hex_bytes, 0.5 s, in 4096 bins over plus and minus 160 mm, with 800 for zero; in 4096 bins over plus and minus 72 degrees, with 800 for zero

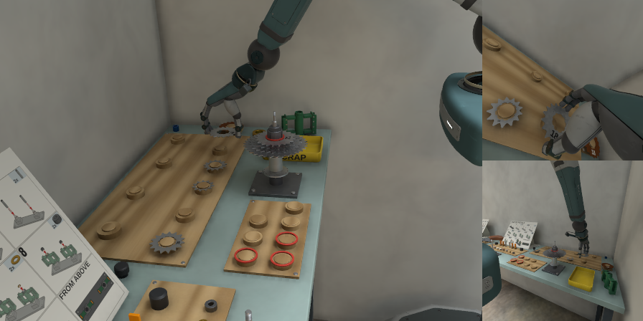R -73 465 1136, -2 100 1, -89 -2 46, 72, tips 15 3 124, 24 90 125, 6 91 125. Base. Camera 533, -2 44 90, 100 5 0

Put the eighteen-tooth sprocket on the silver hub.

9404193BC8038007A2675800800800800800800800800800800800800
